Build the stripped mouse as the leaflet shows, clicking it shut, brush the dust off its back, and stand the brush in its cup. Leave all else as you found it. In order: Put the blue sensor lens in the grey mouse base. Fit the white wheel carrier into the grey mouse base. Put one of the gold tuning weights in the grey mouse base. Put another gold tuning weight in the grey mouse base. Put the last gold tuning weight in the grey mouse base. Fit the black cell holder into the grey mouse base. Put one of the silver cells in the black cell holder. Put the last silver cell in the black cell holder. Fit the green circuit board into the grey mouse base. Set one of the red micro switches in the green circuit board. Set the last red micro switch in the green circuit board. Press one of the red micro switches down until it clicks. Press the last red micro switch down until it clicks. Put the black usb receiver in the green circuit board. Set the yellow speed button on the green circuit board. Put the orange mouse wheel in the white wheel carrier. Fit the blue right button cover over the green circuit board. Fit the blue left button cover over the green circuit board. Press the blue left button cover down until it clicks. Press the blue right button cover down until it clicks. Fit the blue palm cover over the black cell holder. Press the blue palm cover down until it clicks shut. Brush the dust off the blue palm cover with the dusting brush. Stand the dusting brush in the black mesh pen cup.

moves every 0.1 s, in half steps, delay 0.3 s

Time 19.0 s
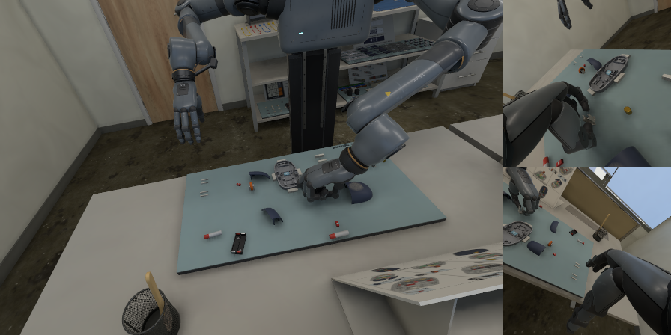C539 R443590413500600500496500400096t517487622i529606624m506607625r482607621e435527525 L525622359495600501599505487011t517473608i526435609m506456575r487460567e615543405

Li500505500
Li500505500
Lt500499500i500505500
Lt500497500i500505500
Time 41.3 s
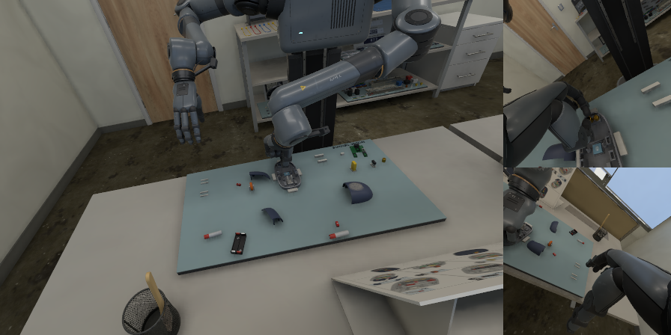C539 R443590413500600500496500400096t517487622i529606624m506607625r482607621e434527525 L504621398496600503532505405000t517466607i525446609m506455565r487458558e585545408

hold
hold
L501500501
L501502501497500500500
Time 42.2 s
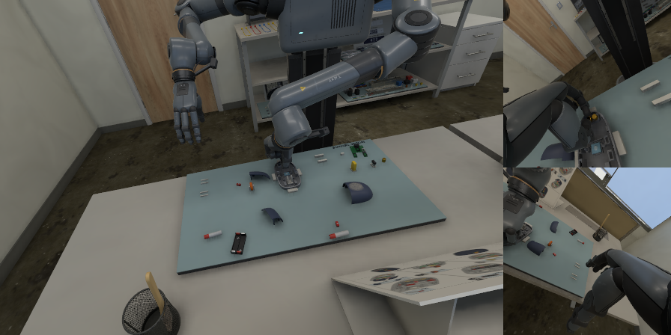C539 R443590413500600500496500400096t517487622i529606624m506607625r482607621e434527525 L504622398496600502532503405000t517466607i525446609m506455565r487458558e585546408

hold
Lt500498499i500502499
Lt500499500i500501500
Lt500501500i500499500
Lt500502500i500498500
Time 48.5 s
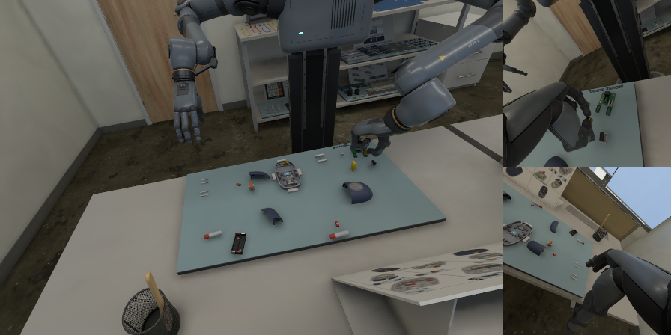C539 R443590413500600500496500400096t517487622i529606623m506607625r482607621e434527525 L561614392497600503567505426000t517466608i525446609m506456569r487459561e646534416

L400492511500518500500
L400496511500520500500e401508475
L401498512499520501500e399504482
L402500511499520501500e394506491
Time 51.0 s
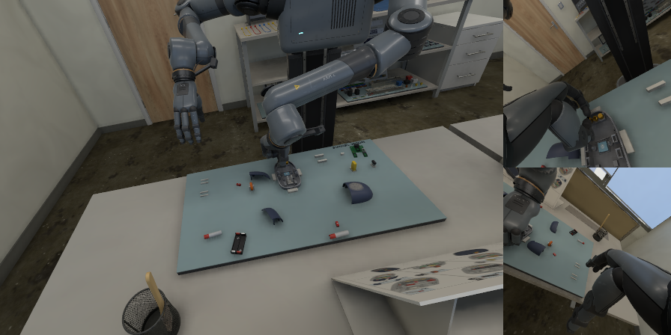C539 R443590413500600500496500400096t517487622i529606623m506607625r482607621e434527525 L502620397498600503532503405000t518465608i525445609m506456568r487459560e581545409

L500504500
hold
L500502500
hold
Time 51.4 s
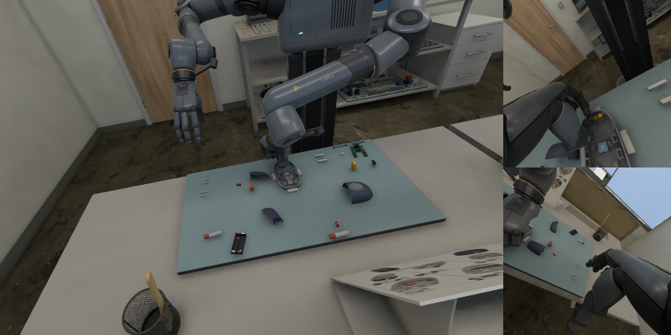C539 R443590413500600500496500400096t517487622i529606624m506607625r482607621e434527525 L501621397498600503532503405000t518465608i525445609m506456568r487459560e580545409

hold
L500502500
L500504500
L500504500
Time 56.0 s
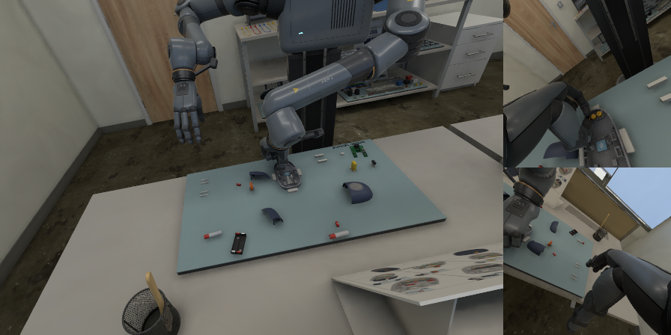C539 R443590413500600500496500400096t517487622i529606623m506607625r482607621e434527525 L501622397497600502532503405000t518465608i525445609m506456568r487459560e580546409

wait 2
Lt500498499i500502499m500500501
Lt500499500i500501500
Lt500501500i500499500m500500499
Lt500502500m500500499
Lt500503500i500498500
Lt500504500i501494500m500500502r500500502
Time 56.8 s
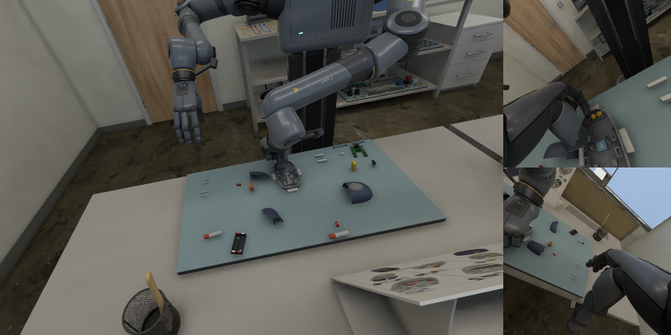C539 R443590413500600500496500400096t517487622i529606623m506607625r482607621e434527525 L501622397497600502532503405000t518465608i525445610m506456569r487459560e580546409

Lt500502500
Lm500500502
L503498500t500499500m500500503r500500502
L504486499500498500500m500500504r500501503
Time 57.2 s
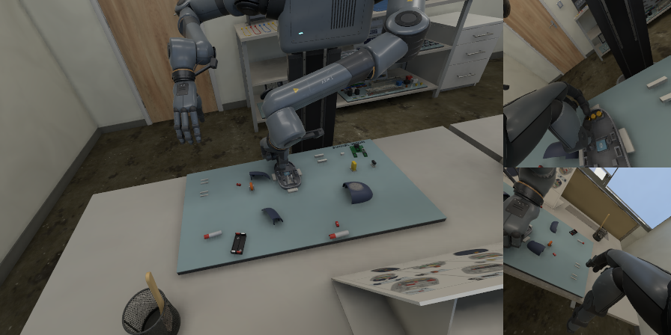C539 R443590413500600500496500400096t517487622i529606624m506607625r482607621e434527525 L501622397497600502532503405003t517469608i525442609m506456568r487459561e580546409

L507470496500494500500m500500504r500501503
L520458489500480500500m500500503r500500503e551476474
L537456480500466500500r500500502
L549460476501456499500
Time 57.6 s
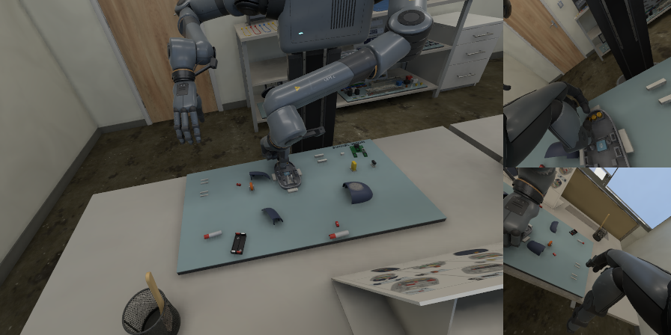C539 R443590413500600500496500400096t517487622i529606623m506607625r482607621e434527525 L502620397497600502533503406004t518468608i525439609m506457572r487460564e581545409

L554464477501452499500
L554470474500452500500
L555474473500452500500e593474497
L556476471501452499500
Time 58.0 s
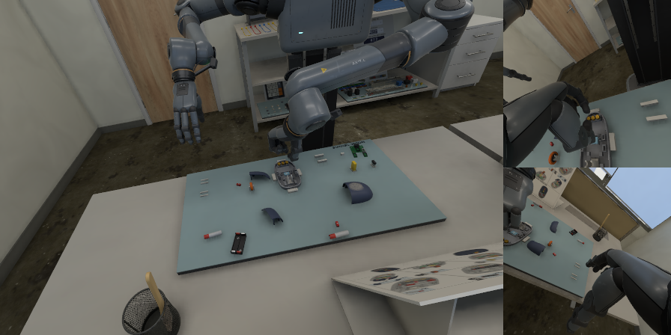C539 R443590413500600500496500400096t517487622i529606624m506607625r482607621e434527525 L510611393497600501556503417004t518468608i525439609m506457574r487460567e597541404

L555478470501452499500
L556480471500452500500
L558482470499452499500
L558484470500452497500
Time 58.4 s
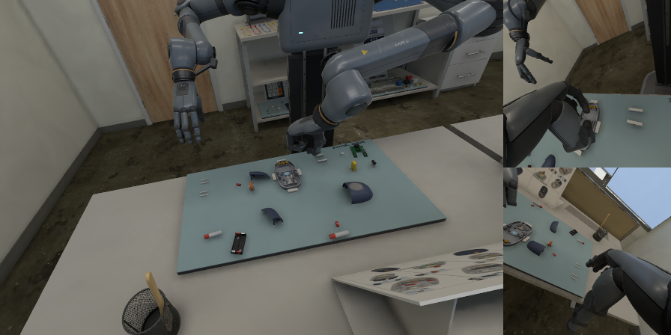C539 R443590413500600500496500400096t517487622i529606623m506607625r482607621e434527525 L521605387497600500582502443004t518468608i525439609m506457574r487460567e617535403

L558484470501452499500e561466521
L559484469500454500500
L561484467500454500500
L562486469501454499500
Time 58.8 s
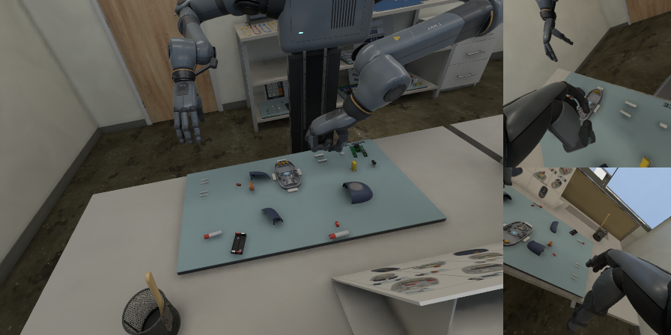C539 R443590413500600500496500400096t517487622i529606623m506607625r482607621e434527525 L534602381498600499597501475004t518468608i525439609m506457574r487460567e633530407

L562488469501454499500
L563490467500456497500
L565490466500456497500
L566492464500456500500
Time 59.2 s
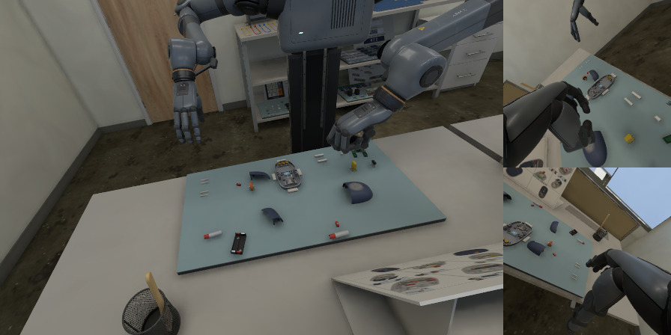C539 R443590413500600500496500400096t517487622i529606624m506607625r482607621e434527525 L547598374499600499600501510004t518468608i525439609m506457574r487460567e646524413

L569492464500458500500
L573494463500460500500e531488531
L573496460500462500500
L573500460500468500500
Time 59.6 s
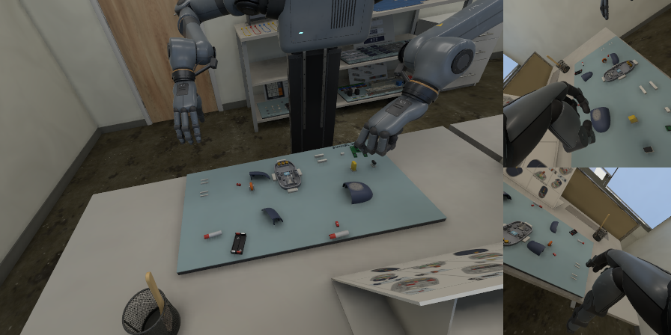C539 R443590413500600500496500400096t517487622i529606623m506607625r482607621e434527525 L561596367500600499591501541004t518468608i525439609m506457574r487460567e655521421

L570502463500474497500
L558506470500484497500
L541506479500492500500
L524504487
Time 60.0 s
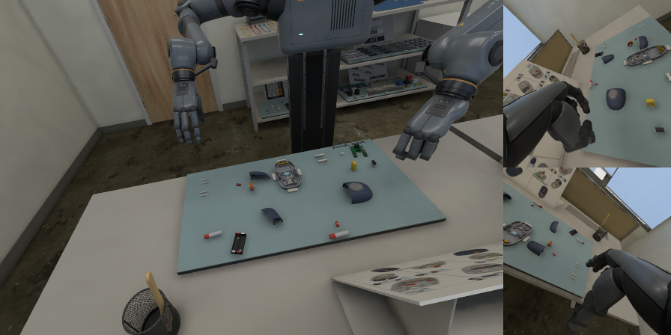C539 R443590413500600500496500400096t517487622i529606623m506607625r482607621e435528525 L577596359500600499577501563004t518468608i525439609m506457574r487460567e662519428

L511500494
L504500499
L501500499
hold
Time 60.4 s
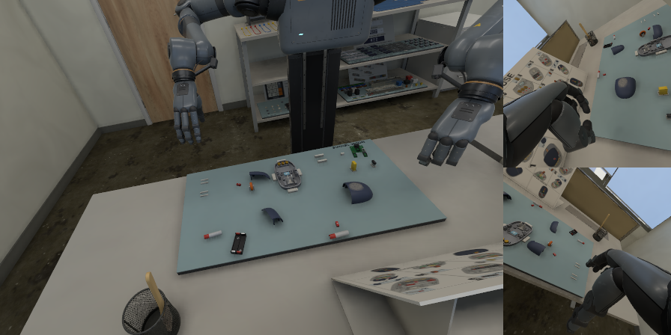C539 R443590413500600500496500400096t517487622i529606624m506607625r482607621e435528525 L585597355500600499574500568004t518468608i525439609m506457574r487460567e663519430

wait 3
R500500497
R501504493500502497500
R501506487499504496500
R501508482497504494500e497522486
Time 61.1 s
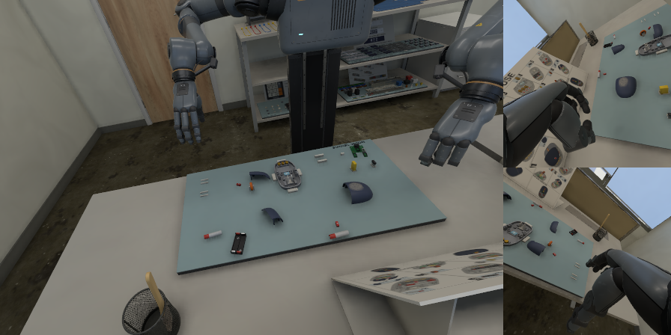C539 R443590412500600500496500400096t517487622i529606624m506607625r482607621e435528525 L586597354501600499574500568004t518468608i525439609m506457574r487460567e663518430

R503512477499504493500e496530482
R504514473499506490500e493530476
R505518466499508490500e491536472
R510518459499508490500e490540465
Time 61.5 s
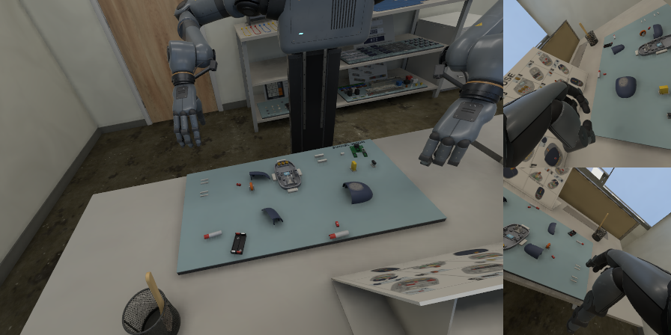C539 R443592409504600499493499400096t517487622i529606623m506607625r482607621e434530523 L586596354501600499574500568004t518468608i525439609m506457574r487460567e663518430

R512518453499508487500e490542459
R517518449499506487500e491542452
R522520443499506487500e491542446
R525518438500506489500e491540438
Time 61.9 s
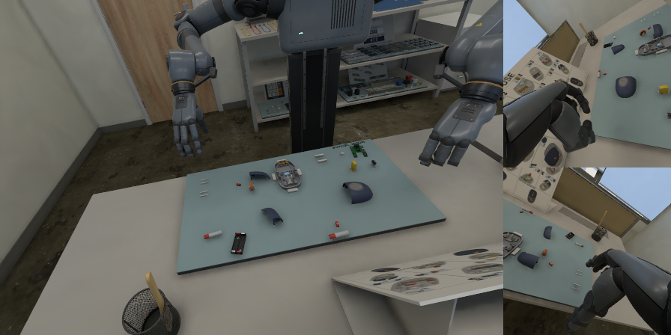C539 R445596401511599498488499401096t517487622i529606623m506607625r482607621e432538517 L586597354501600499574500568004t518468608i525439609m506457574r487460567e663518430

R528516432501506490500e491538432
R532514431501506490500
R534512429501504490500
R535508428503504494500e497522418
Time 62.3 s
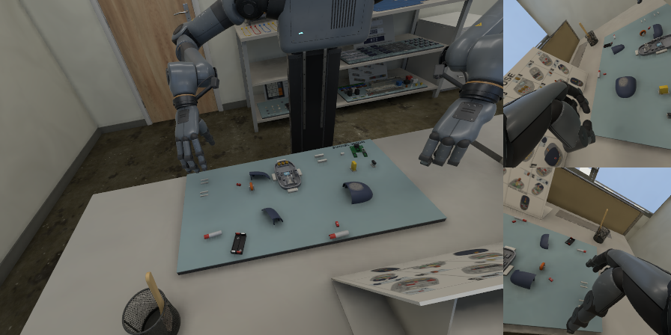C539 R451600389521598497484501401096t517487622i529606623m506607625r482607621e430546505 L586596354501600499574500568004t518468608i525439609m506457574r487460567e663518430

R539504426503504497500e498514414
R538502428503504500500e501508414
R536498429504502501500e504502417
R534494432504502504500e507498417
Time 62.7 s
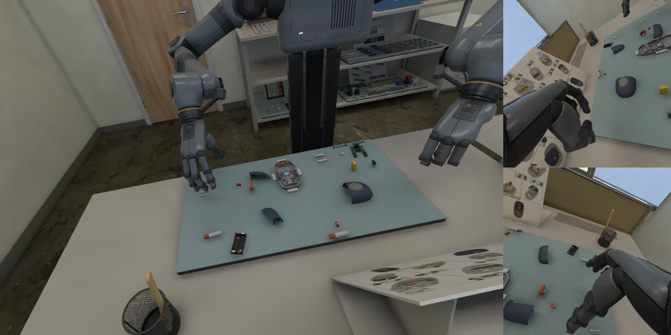C539 R459603373526597499481505402096t517487622i529606623m506607625r482607621e429553488 L586597354501600499574500568004t518468608i525439609m506457574r487460567e663518430

R532488433501504507500e507490419
R528484438501504510500e508484424
R522480440500504511500e509478428
R519478443500504511500e511474432
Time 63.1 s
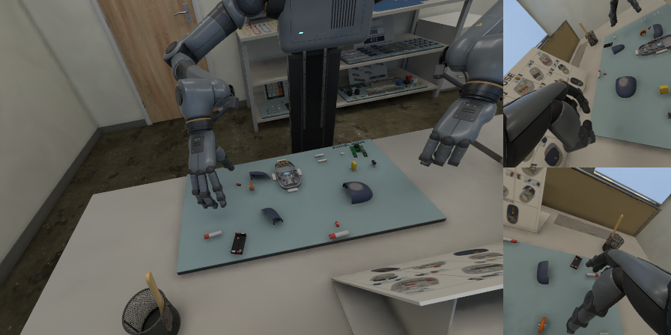C539 R467603358525597503479508403096t517487622i529606623m506607625r482607621e430553469 L586597354501600499574500568004t518468608i525439609m506457574r487460567e663518430

R512474448500506514500e511470438
R508470452497506514500e512472445
R504470456497506514500e511470452
R503470460496506513500e511470458
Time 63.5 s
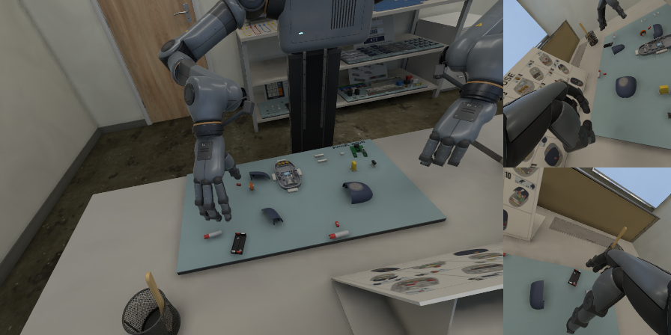C539 R471599345516599503475507403096t517487622i529606623m506607625r482607621e432549453 L586597354501600499574500568004t518468608i525439609m506457574r487460567e663518430

R500470466496506513500e510472465
R500472472496506510500e510476470
R497476477497504509500e508480474
R497482483497502506500e506484483
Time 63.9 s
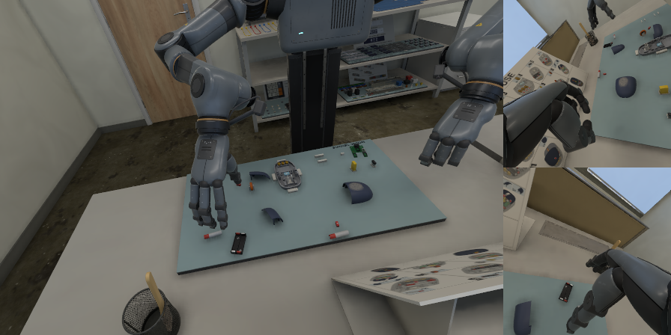C539 R472592336506600501471502404096t517487622i529606623m506607625r482607621e435542442 L586596354501600499574500568004t518468608i525439609m506457574r487460567e663518430

R497488489499502504500e503486489
R499492493
R500496497499502501500
hold
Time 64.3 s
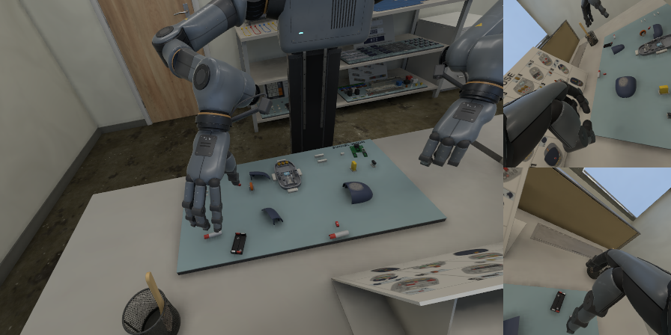C539 R472588331501600499468499405096t517487622i529606623m506607625r482607621e436538437 L586597354501600499574500568004t518468608i525439609m506457574r487460567e663518430

R501500501500500500500
R500500500
hold
Rm500492500r500498500
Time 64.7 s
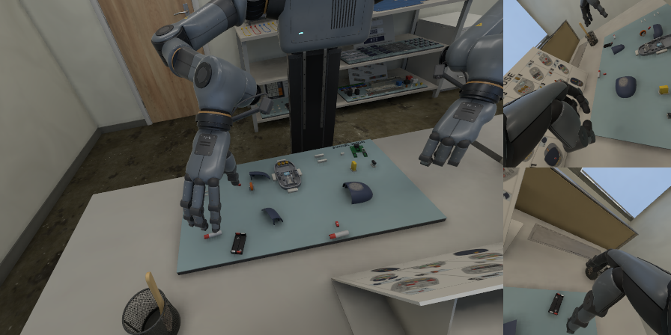C539 R472587331500600498467498406096t517487622i529606623m506607625r482607621e437537436 L586597354501600499574500568004t518468608i525439609m506457574r487460567e663518430

Rm500470495r502475501
Rm500447475r505445485
Ri500499500m500447454r505440460
Rm500467457r503459446
Rr501485463
Rm500498491
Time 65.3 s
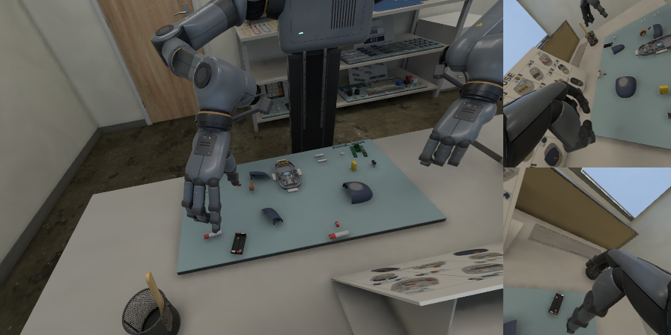C539 R471587331500600498467498406087t517487622i529606623m506576619r484581621e437537436 L586597354501600499574500568004t518468608i525439609m506457574r487460567e663518430

Rr500500495
R500504500t500503501i499492501r500501496
R500526500t500508502i499486502
R501550501t500511502i499484498
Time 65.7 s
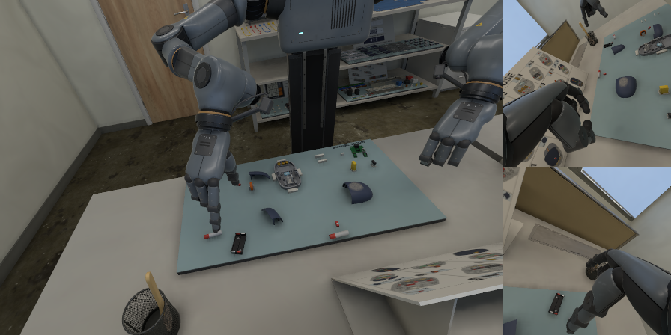C539 R471587331500600498467498406070t517487622i529605624m506544576r487540571e437537436 L586597354501600499574500568004t518468608i525439609m506457574r487460567e663518430

R500574500t500510501i499487493
R501588499t500510498i499488487
R500590500499500499500t500510493i500496493
R500580500t500511488i500497493
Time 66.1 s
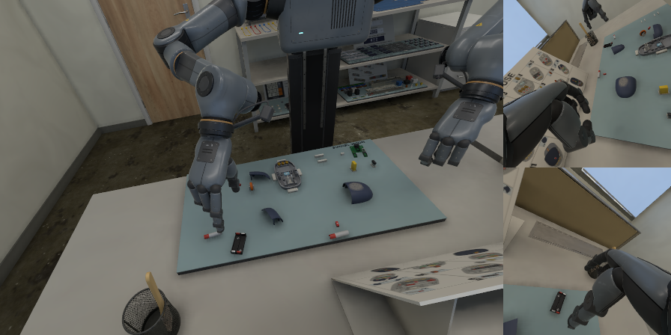C539 R472593331500600499467498406057t517494624i528592625m506544575r487541567e437539436 L586597354501600499574500568004t518468608i525439609m506457574r487460567e663518430

R500558500t500513491i500497500m500500499
R501538501t501516501i499485495m500500497r500500498
R500518500t500500499i500499498m500500499r500499500e503502497
R500508500t500501499i500499499
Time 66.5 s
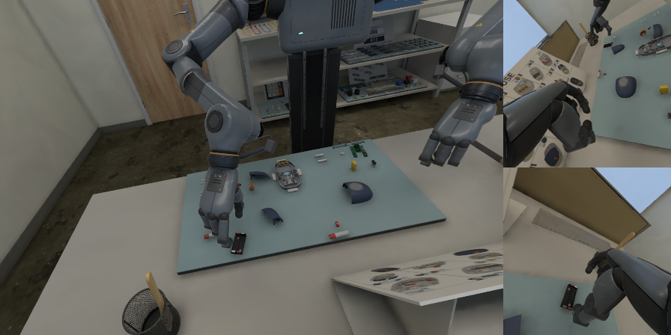C539 R472611331500600498467498406038t517508618i527581614m506544575r487541567e441548436 L586597354501600499574500568004t518468608i525439609m506457574r487460567e663518430

R499502499t500495493i501507499m500500502r500500501
hold
Rt500498496i500503499
hold
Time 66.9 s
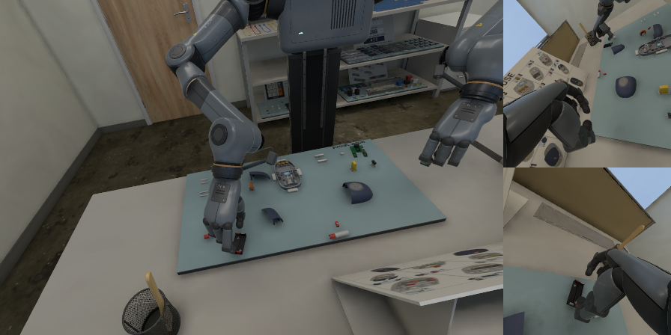C539 R472616331500600498467498406027t517516615i527575611m506544574r487540566e442549436 L586597354501600499574500568004t518468608i525439609m506457574r487460567e663518430

hold
R500512503
R500526506501500499500
R500532506
R499528501
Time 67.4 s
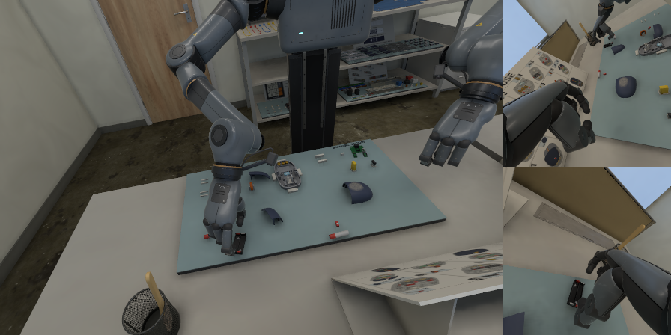C539 R472617331500600498467498406031t517514609i527579610m506544575r487540567e442550436 L586597354501600499574500568004t518468608i525439609m506457574r487460567e663518430

R500522500
R500514500
hold
R500502500
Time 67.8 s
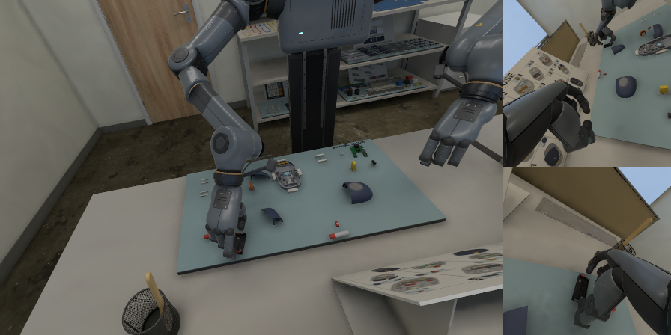C539 R472623331501600499467499406031t517514609i527579610m506544575r487540567e443552436 L586597354501600499574500568004t518468608i525439609m506457574r487460567e663518430

hold
hold
hold
Rt500505498i500495499
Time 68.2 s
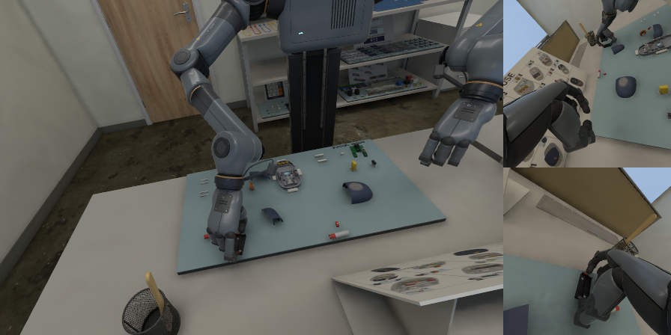C539 R472625331501600499467499406031t517514609i527579610m506544575r487540567e444553436 L586597354501600499574500568004t518468608i525439609m506457574r487460567e663518430

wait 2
Rt500500499i500500499
Rt500502500i500498499m500500497r500500498
Rr500500497
R500498500t500504500i499496499m500500497
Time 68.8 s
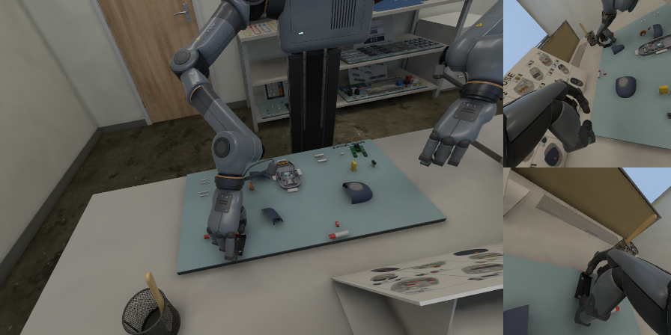C539 R472624331501600498467499406027t517517607i527576609m506544575r487540567e444553436 L586597354501600499574500568004t518468608i525439609m506457574r487460567e663518430

R500492500m500500497r500500497
R501484504500496500500m500500497r500500497
R506476511500492500500t501504499m500500497
R513472524500482500500m500500497r500500497
R521474538500466500500m500500497
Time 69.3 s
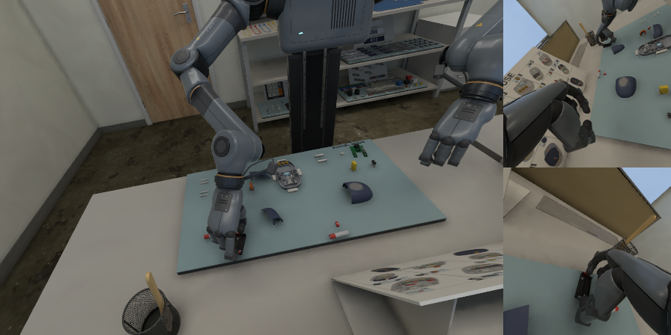C539 R472623331501600499467499405026t517517608i527576609m506544571r487540563e444553436 L586597354501600499574500568004t518468608i525439609m506457574r487460567e663518430

R527478549500456500500
R530482555501452499500m500500497r500501498e462460533
R533486555501452499500e466456528
R533488555500450500500
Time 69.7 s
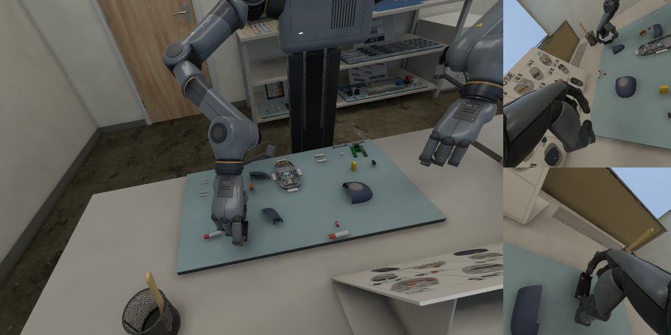C539 R475618337501600498485498401026t517517608i527576609m506544567r487540560e439549440 L586597354501600499574500568004t518468608i525439609m506457574r487460567e663518430

R533490555501450499500
R531492556501450499500
R531494556501450499500
R533494555500450500500
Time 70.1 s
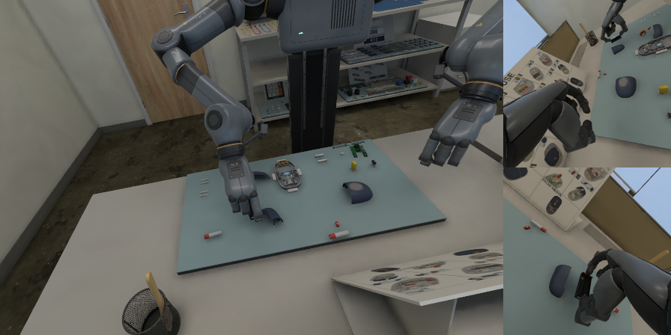C539 R482615349501600498521498402026t517517608i527576609m506544565r487541558e431541447 L586597354501600499574500568004t518468608i525439609m506457574r487460567e663518430

R533494555500450500500
R531496554503452500500
R531498554503452500500
R531498554501450499500
